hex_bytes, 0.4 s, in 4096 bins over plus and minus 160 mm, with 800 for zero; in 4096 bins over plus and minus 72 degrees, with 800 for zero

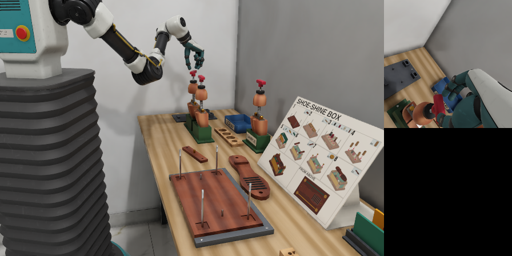R 6 214 1534, 0 100 -1, 81 0 59, 30, tips 15 24 124, 24 69 125, 6 70 125, -10 40 66, -22 39 60. Base. Camera 536, 0 33 94, 100 1 0

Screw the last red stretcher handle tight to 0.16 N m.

8037F98007F97FA2E9AFB800800800800800800800800800800800800800800800800800800
